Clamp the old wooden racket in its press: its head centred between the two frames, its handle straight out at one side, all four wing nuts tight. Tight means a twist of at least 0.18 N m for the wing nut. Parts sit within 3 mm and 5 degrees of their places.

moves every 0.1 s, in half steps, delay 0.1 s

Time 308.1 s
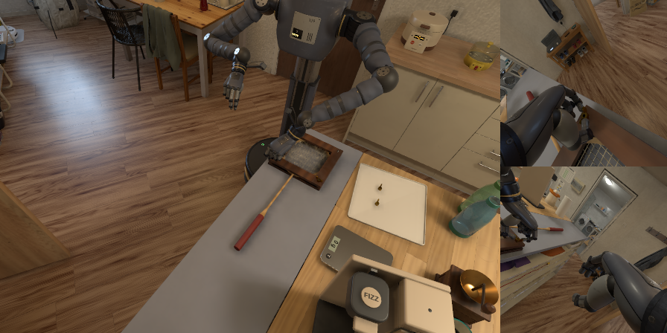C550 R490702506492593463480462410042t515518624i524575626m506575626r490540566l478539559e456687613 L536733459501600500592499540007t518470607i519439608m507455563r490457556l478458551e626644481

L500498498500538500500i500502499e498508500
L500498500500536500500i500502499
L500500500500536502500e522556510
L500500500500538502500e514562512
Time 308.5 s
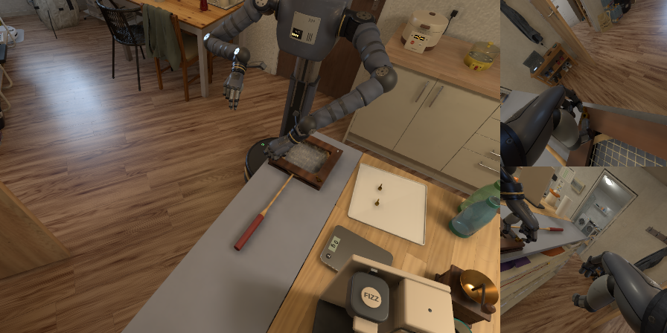C550 R490702506492593463480462410042t515518624i524575626m506575626r490540566l478539559e456687613 L535733458501600500599499512007t519470607i519440607m507455563r490457556l478458551e625644481

L500500500500538500500e502554512
L500500500500540500500e492548512
L498500500498558500500t500499499i501500500e472556515
L498500500498578500500
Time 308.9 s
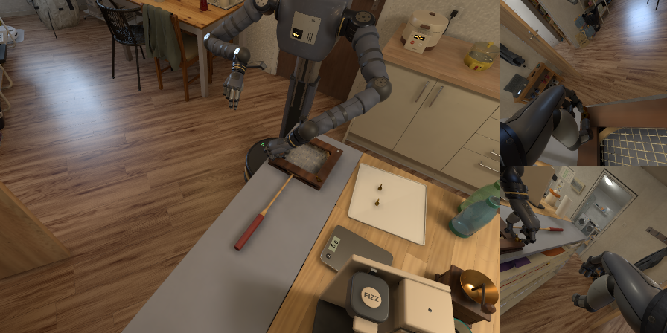C550 R490702506492593463480462410042t515518624i524575626m506575626r490540566l478539559e456687613 L535733458500600500598500481007t519470607i519440607m507455563r490457556l478458551e626656483

L498502502500576500500
L498500502500562500500i500501500
L500498502500520498500t499500500
L502494500500470498500i499501500
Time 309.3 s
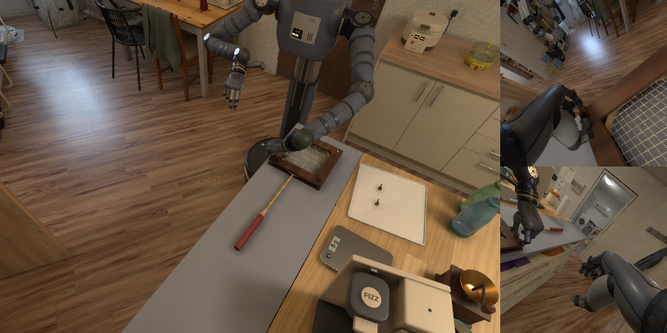C550 R489702506492593463480463410042t515518624i524575626m506575626r490540566l478539559e456687613 L535733459499600500577500437007t519469606i519440608m507455563r490457556l478458551e612663485

L504490499500438500500
L504488499500424500500i500499500
L504490499500422500500t500499500i500498500m500501505r500500503l500501501e564470493
L500490500498432500500m500500506r500500504l501502505
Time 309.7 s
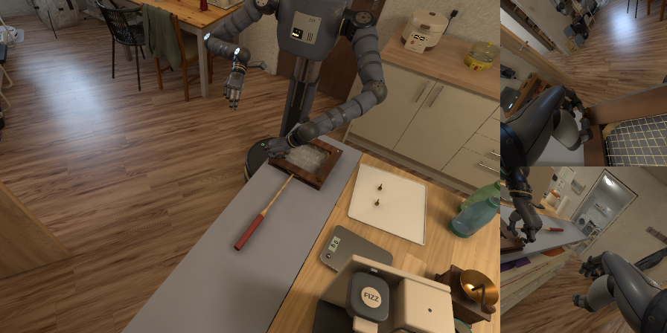C550 R490702506492593463480462410042t515518624i524575626m506575626r490540566l478539559e456687613 L536731458501600500598499479007t518469606i519440608m507455563r490457556l478458551e624661485

L498492500500440500500i499499500m500500506r500501504l500501504
L500494502500444502500t499499500m499500506r500504505l500501503e517462493
L502494502500446502500r500503504l501502503
L502494502502444500500m500501503r500502503
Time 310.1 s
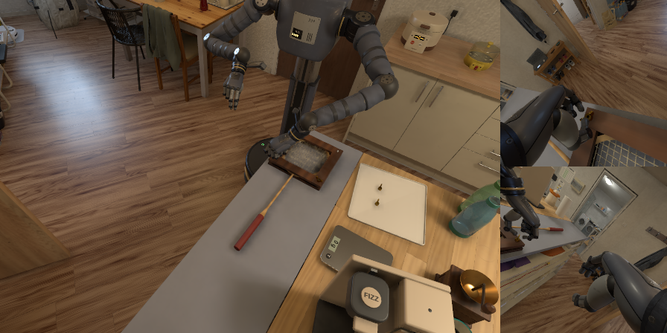C550 R490702506492593463480462410042t515518624i524575626m506575626r490540566l478539559e456687613 L536729458500600500597500524006t518468606i518438608m506456572r490460562l478460555e631653483

L502498502502440500500m500500502r500500502l501501502
L500498500500438500500
L500498498498434500500r500499501l500499501
L500498500498414500500r500499501
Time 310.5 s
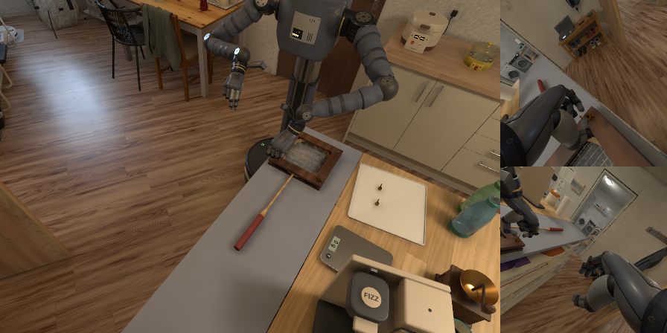C550 R490702506492593463480462410042t515518624i524575626m506575626r490540566l478539559e456687613 L536729459500600501576499565005t517468606i518438608m506456574r490460565l479462558e632655483

L500500502500394500500l500499501e442538506
L500500502500386498500l500500501
L498500502500382498500l500500501e405534513
L499502504500382498500
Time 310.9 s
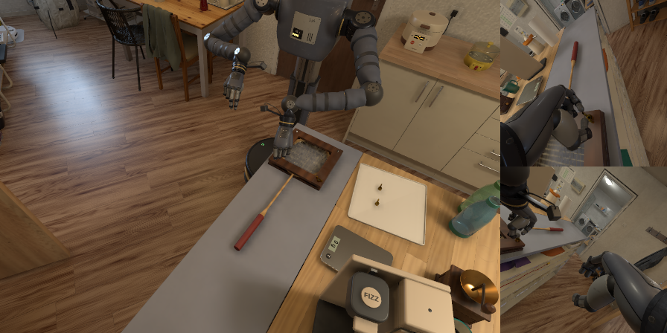C550 R490702506492593463480462410042t515518624i524575626m506575626r490540566l478539559e456687613 L536728459499600501507500600005t517468606i518438608m506456574r490460566l479461559e621663485

L499500504500384498500
L501504504502390498500e398524530
L501506504502398498500
L499510504502418498500
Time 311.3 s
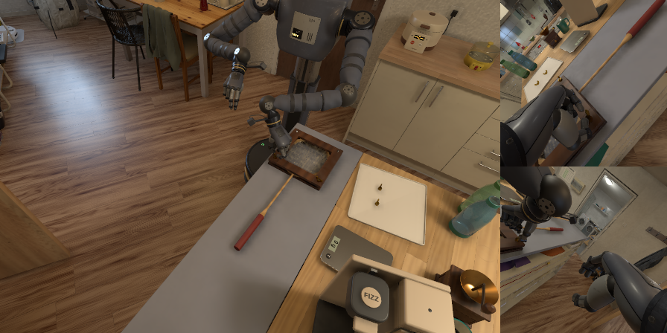C550 R490702506492593463480462410042t515518624i524575626m506575626r490540566l478539559e456687613 L536729459499600500429499570005t517468606i518438608m506456574r490460566l479461559e600670491

L499518506502442498500
L501518504500490498500
L502514500500542500500
L504508497500580500500
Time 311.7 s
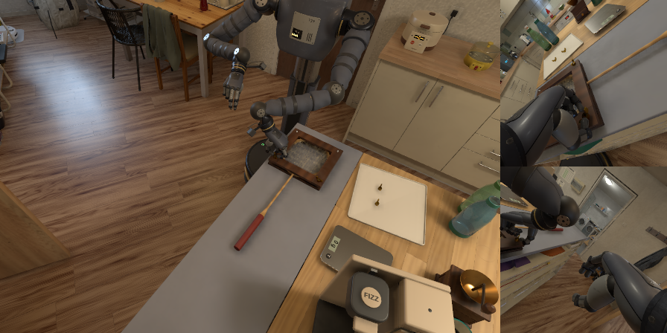C550 R489702506492593463480462410042t515518624i524575626m506575626r490540566l478539559e456687613 L536732460500600500414500550005t517468606i518438608m506456574r490460566l479461559e589672496

L504502497500600500500
L502500498500610500500e598480467
L502502498500616500500
L500502498502618500500e601464476
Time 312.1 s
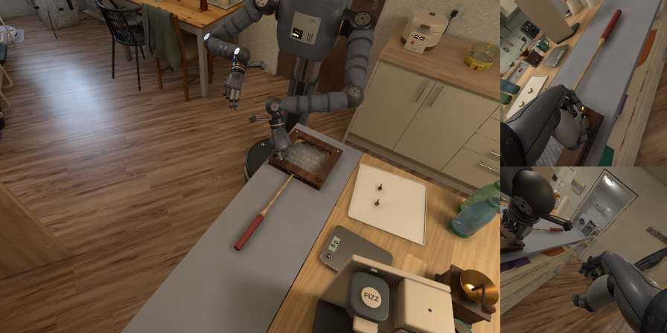C550 R490702506492593463480462410042t515518624i524575626m506575626r490540566l478539559e456687613 L536733459500600500473500596006t518468606i518438608m506456574r490460566l479461559e606671490

L500500498502616500500
L500500498502612502500i500501500e581460488
L499500496502608502500
L499498496500590502500
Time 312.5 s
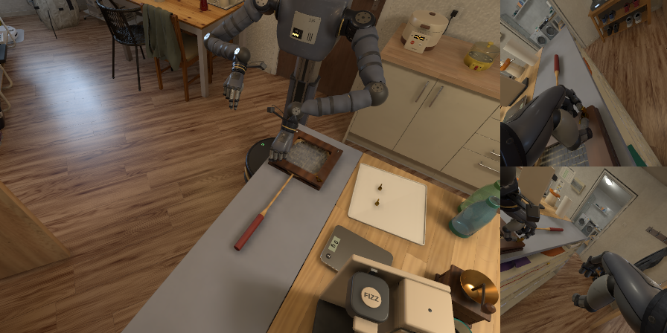C550 R490702506492593463480462410042t515518624i524575626m506575626r490540566l478539559e456687613 L536733459502600500557499582006t518468606i518438608m506456574r490460566l479461559e626663485

L499498496501568504500e519462491
L500498498501558504500
L497498496500554502500i500502500
L497498496502552500500
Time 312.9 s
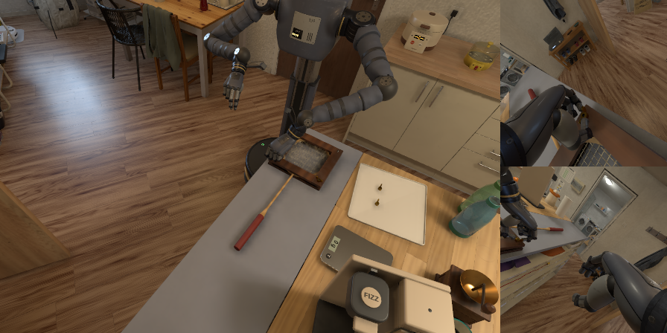C550 R490702506492593463480462410042t515518624i524575626m506575626r490540566l478539559e456687613 L536733459501600500591500542006t518468606i518438608m506456574r490460566l479461559e631655483

L497498496500552500500i500502499
L497498496500552502500
L498498498500552502500e494546511
L498500498500554500500
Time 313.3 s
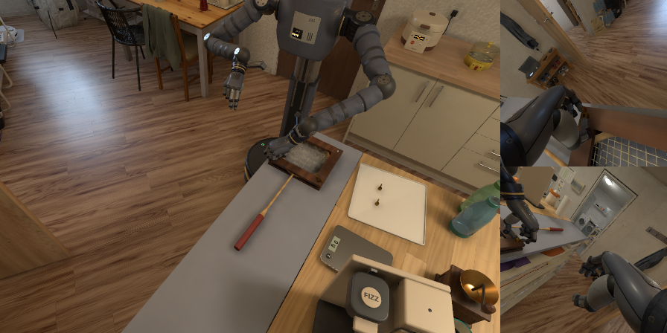C550 R490702507492593463480462410042t515518624i524575626m506575626r490540566l478539559e456687613 L536733458500600500600500503006t518468607i518439608m506456574r490460566l479461559e628653483

L500500498500564500500t499498499i500499500
L498500500500576500500
L496500501500574500500
L496498501502564500500
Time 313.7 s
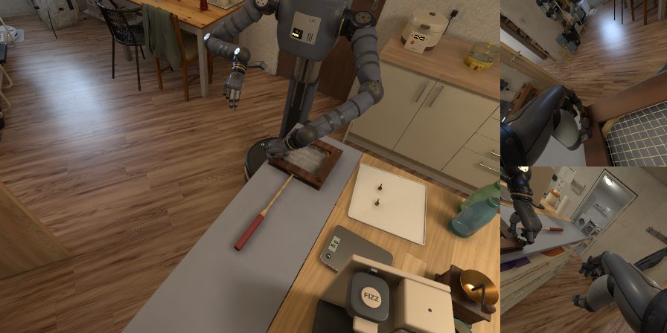C550 R490702506492593463480462410042t515518624i524575626m506575626r490540566l478539559e456687613 L535733459500600499589500454006t518468606i518438608m506456574r490460566l479461559e621662485

L498496502502530500500t498499499
L500494500500478498500
L502492498500442498500
L504488499500426500500e574472491
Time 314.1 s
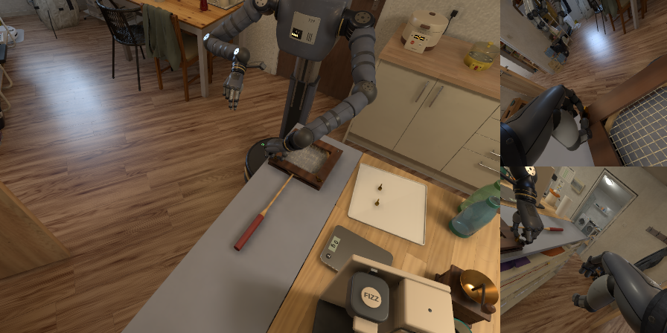C550 R489702506492593463480462410042t515518624i524575626m506575626r490540566l478539559e456687613 L535732458500600500586500450006t517468606i518438608m506456574r490460566l479461559e615663485

L502488500500422500500e560442485
L500490500500434500500t501500501e534432484
L500494502500450500500e514438487
L502496500500458500500t501501501
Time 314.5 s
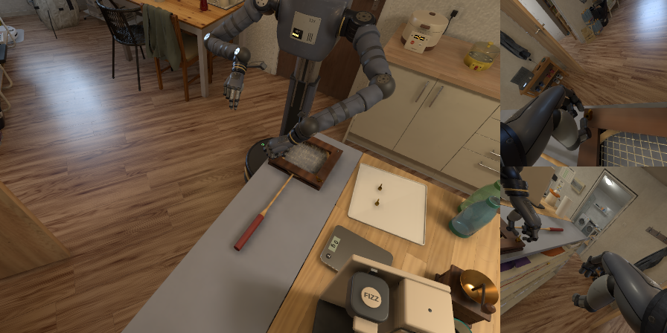C550 R490702506492593463480462410042t515518624i524575626m506575626r490540566l478539559e456687613 L535730458501600500600499499005t517467606i518438608m506456574r490460566l479461559e627652482

L502496500500460500500e492448491
L502496502500460500500e480444491
L500494502500460500500
L500496502502454500500
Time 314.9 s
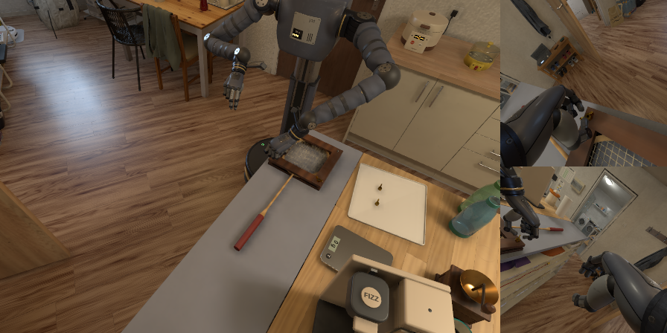C550 R490702506492593463480462410042t515518624i524575626m506575626r490540566l478539559e456687613 L536729458501600500596500530006t517468607i518438608m506456574r490460566l479461559e626640480

L500498500500448500500
L502498498498446500500
L502498498498444502500
L500500500500428500500e482532503
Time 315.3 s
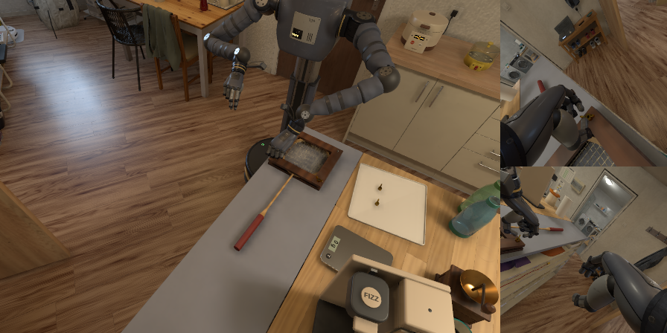C550 R490702506492593463480462410042t515518624i524575626m506575626r490540566l478539559e456687613 L536729459500600500577500564006t517468607i518438608m506456574r490460566l479461559e627644481

L500500502500404500500
L498500502500388500500e434536505
L499500504500384500500
L498500502500384498500e403532515
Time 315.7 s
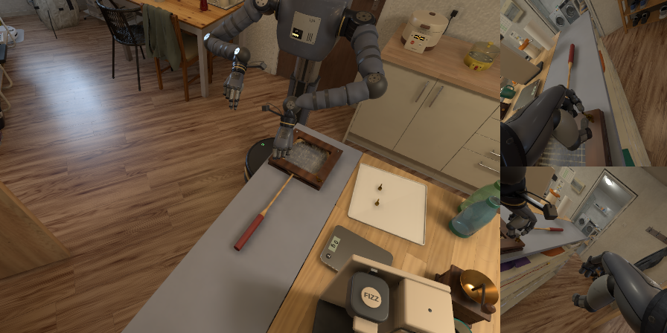C550 R490702506492593463480462410042t515518624i524575626m506575626r490540566l478539559e456687613 L536729459499600500513500599006t517468607i518438608m506456574r490460566l479461559e619652482

L501502504502382498500
L499502504502386498500
L499506506502396498500e410526532
L499510506502412498500
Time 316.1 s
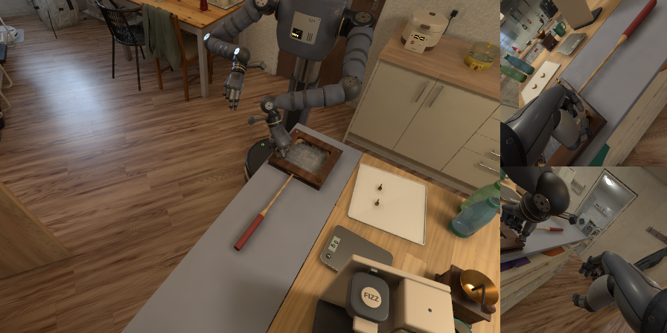C550 R490702506492593463480462410042t515518624i524575626m506575626r490540566l478539559e456687613 L536729459499600500432499574006t517468607i518438608m506456574r490460566l479461559e599660487

L499514504500432498500
L501514504500460498500
L500506500500484500500
hold
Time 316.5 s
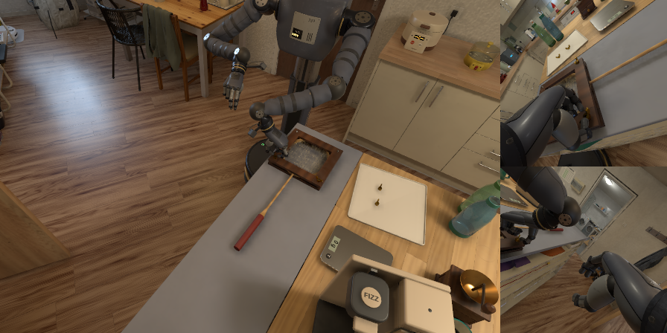C550 R490702506492593463480462410042t515518624i524575626m506575626r490540566l478539559e456687613 L536731460500600500408500539006t517468607i518438608m506456574r490460566l479461559e587664493

hold
L500500502500506500500
L500506500500528500500
L502510498500556500500
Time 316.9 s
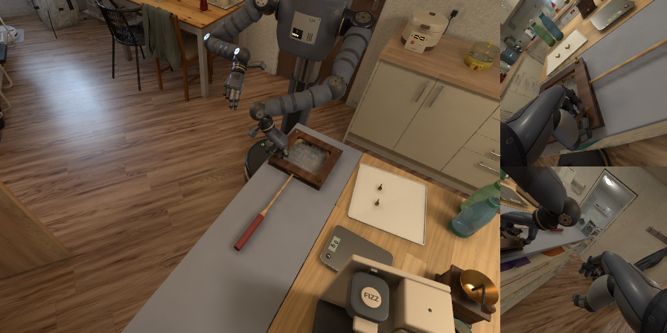C550 R490702506492593463480462410042t515518624i524575626m506575626r490540566l478539559e456687613 L536732460500600500409500542006t517468607i518438608m506456574r490460566l479461559e587664493

L503508495500582500500e564484471
L503502495500602500500e577470464
L502500498500612500500
L502500498500614500500i500501500e591464472
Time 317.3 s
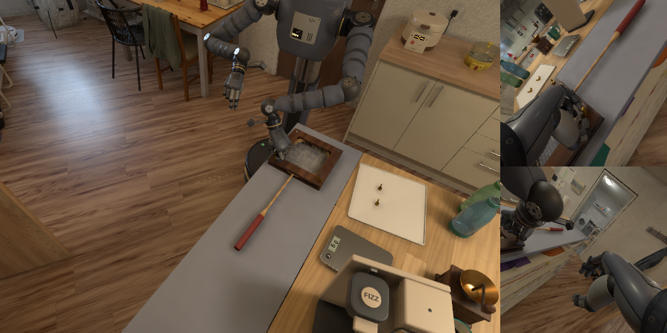C550 R490702506492593463480462410042t515518624i524575626m506575626r490540566l478539559e456687613 L536733459500600500455500590006t518468607i518438608m506456574r490460566l479461559e599661487

L500500498500616502500t500499499
L500500498502616502500e591466486
L500500498502616500500t499499499e576460491
L500498498500610502500
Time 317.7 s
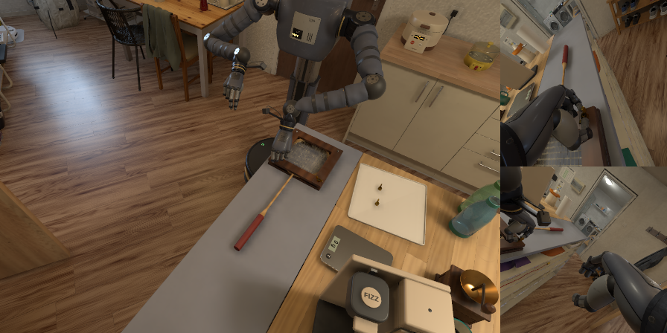C550 R490702506492593463480462410042t515518624i524575626m506575626r490540566l478539559e456687613 L536733459501600500541499591006t518468606i518438608m506456574r490460566l479461559e619653482

L499498496500580502500e528462495
L499498496500550502500
L497498496500536502500
L498498498500532502500t499499500i500502499
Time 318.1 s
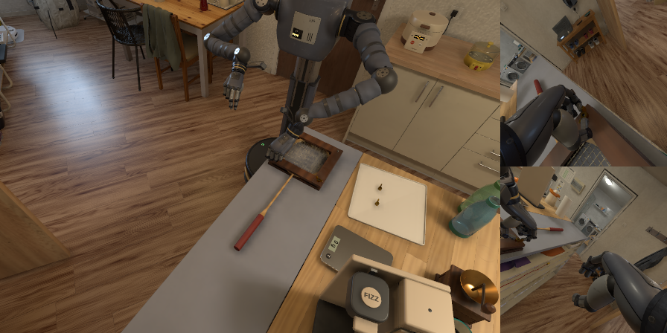C550 R490702506492593463480462410042t515518624i524575626m506575626r490540566l478539559e456687613 L536733459501600500583499556006t518468606i518438608m506456574r490460566l479461559e625645481

L498498498500532502500
L500500498502532500500
L500498498500532500500
L497498496498532500500e498500500
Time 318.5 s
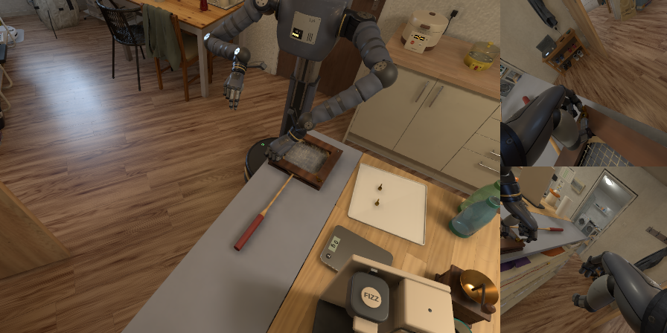C550 R490702506492593463480462410042t515518624i524575626m506575626r490540566l478539559e456687613 L536733459501600500594499533005t517468606i518439608m506456574r490460566l479461559e622639480

L498498498500532500500t499499500
L500500500502532500500i500499500
L500500500500532500500e522560508
L500500500500532500500
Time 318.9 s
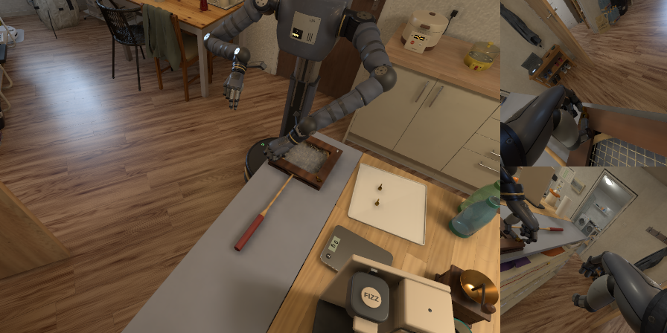C550 R490702506492593463480462410042t515518624i524575626m506575626r490540566l478539559e456687613 L535733458500600500600500510006t517468607i518438608m506456574r490460566l479461559e624643480

L500500500500532500500e508550511
L498500500500532500500t500499500i500501500
L498500500500548500500e482550513
L498500500500572500500t500499499
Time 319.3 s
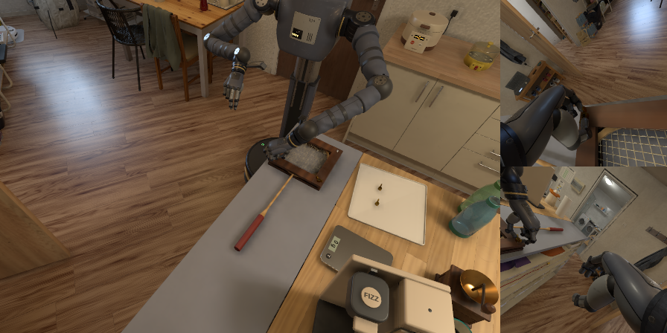C550 R490702506492593463480462410042t515518624i524575626m506575626r490540566l478539559e456687613 L535733458501600500599499484006t518468607i518438608m506456574r490460566l479461559e625654483

L498502500500578500500
L496500503500568500500t499499499
hold
L500496500500484500500
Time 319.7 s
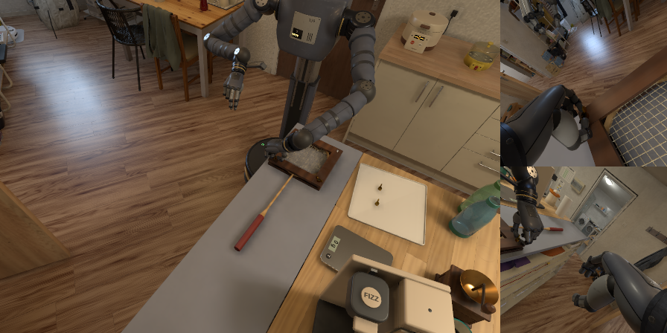C550 R490702506492593463480462410042t515518624i524575626m506575626r490540566l478539559e456687613 L535733459500600500578500438006t518468607i518438608m506456574r490460566l479461559e613661485

L502492500500446500500
L504490499500430500500e572478492
L504488499500426500500
L502490500500430500500t501501500
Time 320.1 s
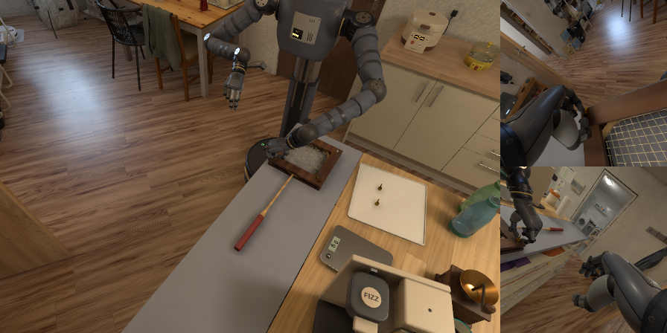C550 R490702506492593463480462410042t515518624i524575626m506575626r490540566l478539559e456687613 L536732458500600500596500474004t517467606i518438608m506456574r490460566l479461559e622659484

L500492500500440500500
L500494502500448500500
L500494502500452500500e503454491
L502494500500452500500
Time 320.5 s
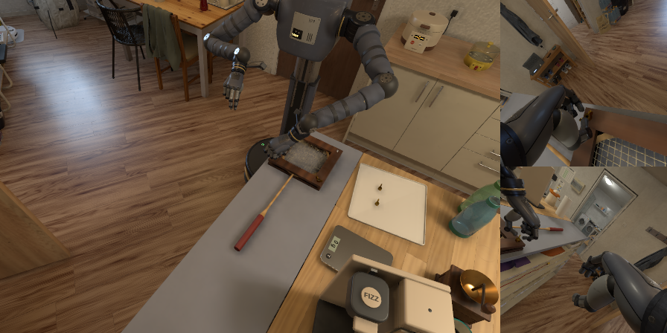C550 R490702506492593463480462410042t515518624i524575626m506575626r490540566l478539559e456687613 L536730458500600500598500518005t518468606i518438608m506456574r490460566l479461559e629651482

L500496502500448500500
L502498502502444500500
L502498500500440500500
L502500498498438500500
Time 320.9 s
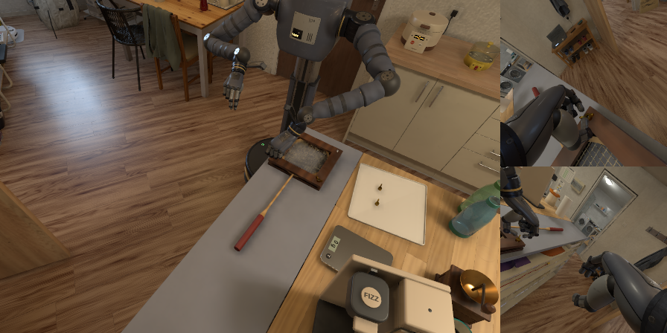C550 R490702506492593463480462410042t515518624i524575626m506575626r490540566l478539559e456687613 L536729459501600501583499555005t518468606i518438608m506456574r490460566l479461559e630649482

L500500500500420500500e472534505
L500500502500398500500
L498500502500386500500e424538507
L499500504500382498500
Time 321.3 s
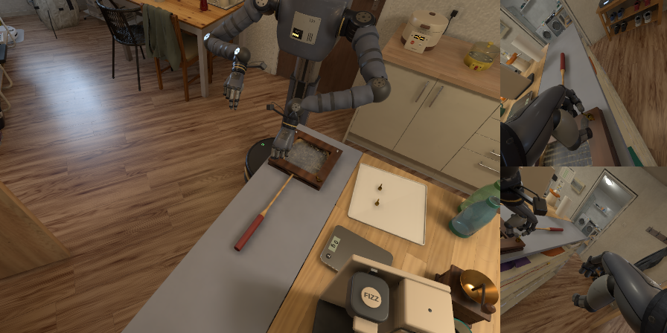C550 R490702506492593463480462410042t515518624i524575626m506575626r490540566l478539559e456687613 L537729459499600501531500595005t518468606i518438608m506456574r490460566l479461559e625657483

L499500504500382498500e398534518
L499502504500384498500
L501502504502388498500
L499506506502396498500e409520534
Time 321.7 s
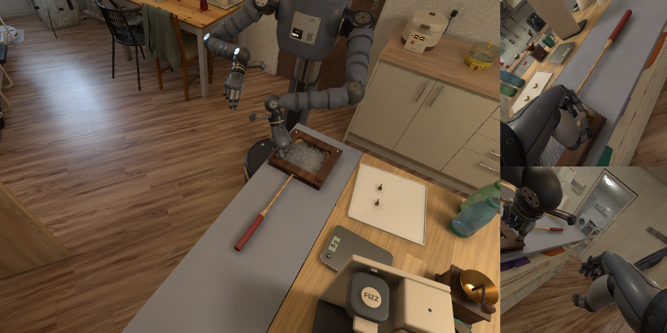C550 R490702506492593463480462410042t515518624i524575626m506575626r490540566l478539559e456687613 L536729459499600499446500584005t518468606i518438608m506456574r490460566l479461559e605664487

L499512506502416498500
L499516504502440498500
L500518502500486498500
L502514500500536500500
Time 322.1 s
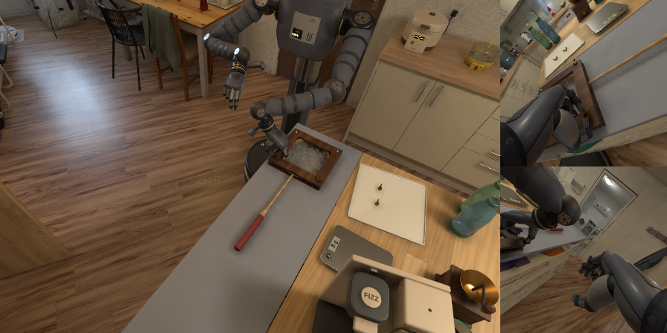C550 R490702506492593463480462410042t515518624i524575626m506575626r490540566l478539559e456687613 L536732460500600500410500543005t518468606i518438608m506456574r490460566l479461559e588668494

L504508497500576500500
L504504497500600500500
L504500497500610500500
L502500498500614500500t499500501e600472470
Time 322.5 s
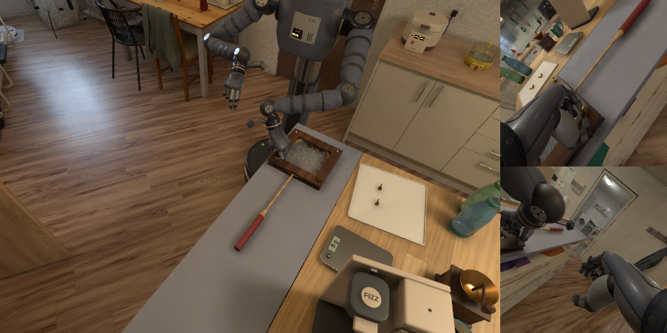C550 R490702506492593463480462410042t515518624i524575626m506575626r490540566l478539559e456687613 L536733459500600500451500587006t518468606i518438608m506456574r490460566l479461559e600668490

L500502498502616500500
L500502498502618502500e594460482
L500500498502616502500t499499500
L500498498500612502500t499499500e563456491
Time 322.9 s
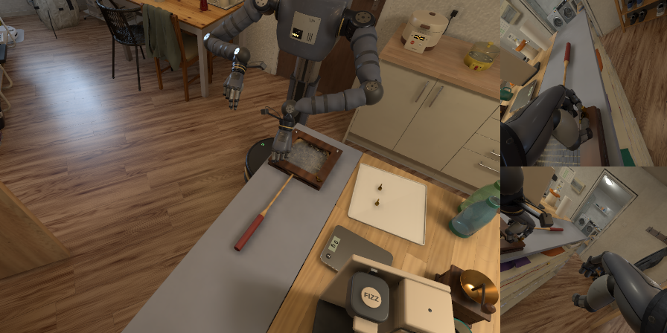C550 R490702506492593463480462410042t515518624i524575626m506575626r490540566l478539559e456687613 L536733459501600500537499593006t518468607i518438608m506456574r490460566l479461559e620661484

L500498498500592502500
L498498498500566502500t499499499
L498500498500552502500
L498500498502548502500t499500499
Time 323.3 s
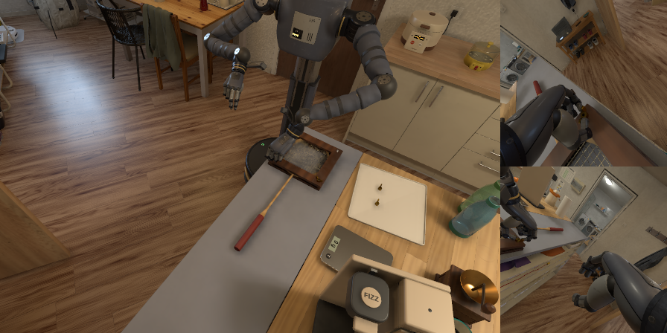C550 R490702506492593463480462410042t515518624i524575626m506575626r490540566l478539559e456687613 L536734459501600500585499553005t517467607i518438608m506456574r490460566l479461559e629653483

L498498498502548502500
L498498498500548502500
L498498498498546500500i500501499
L498498498500544500500e501538508
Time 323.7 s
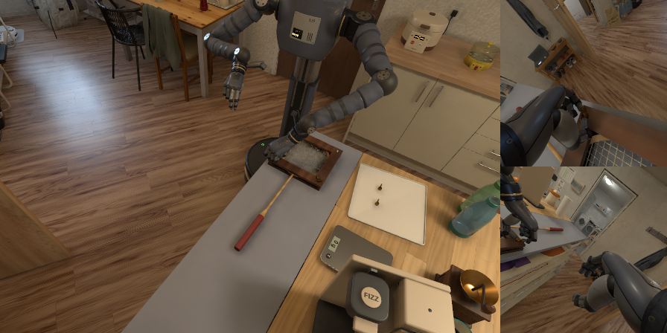C550 R490702506492593463480462410042t515518624i524575626m506575626r490540566l478539559e456687613 L536734458500600500598500519006t517468606i518438608m506456574r490460566l479461559e627648481

L498498500500544500500e502554512
L500500500500546500500e494554513
L500500500500558500500
L498500500500572500500
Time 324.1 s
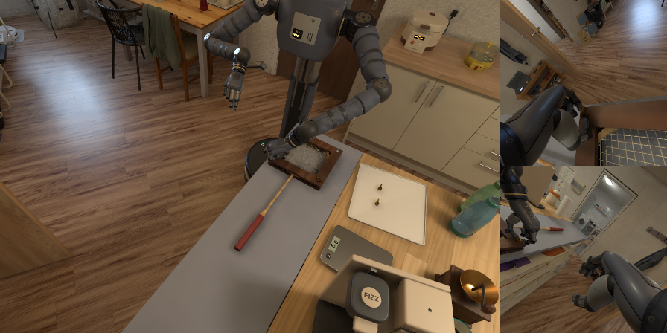C550 R490702506492593463480462410042t515518624i524575626m506575626r490540566l478539559e456687613 L536733458500600500599499484006t517468606i518438607m506456574r490460566l479461559e626657483

L496500503500576500500i500501500
L498500502500566500500t500499500
L498498502500538500500
L500494500500490498500
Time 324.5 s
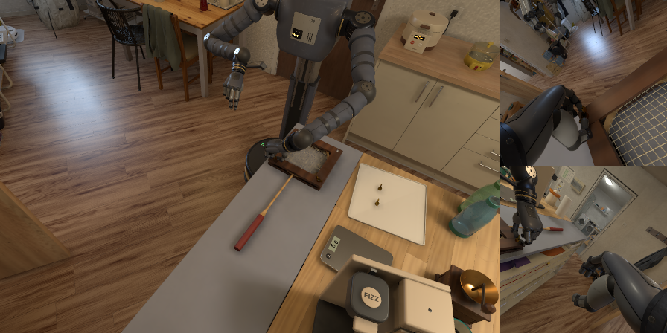C550 R490702506492593463480462410042t515518624i524575626m506575626r490540566l478539559e456687613 L535733459499600500579500438006t517468606i518438608m506456574r490460566l479461559e614662485

L502492498500448498500e556488494
L504490499500426500500t499498499e574470491
L504488499500418500500e565446487
L502490500500430500500t501500500i500499500e538434485
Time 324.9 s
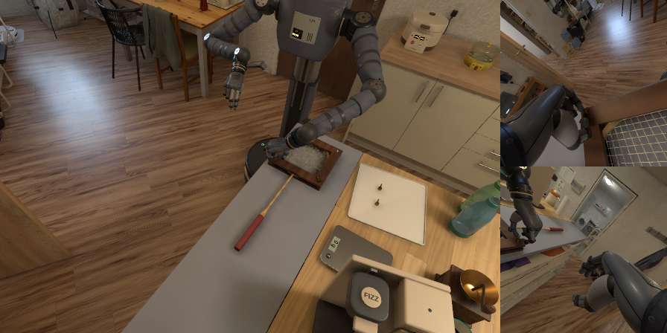C550 R490702506492593463480462410042t515518624i524575626m506575626r490540566l478539559e456687613 L535732458501600500597499475005t517467606i518439608m506456574r490460566l479461559e622659484

L500494502500450502500t501501500e514436487
L500496500500462500500
L500496500500464500500
L500494502500464500500e478442492
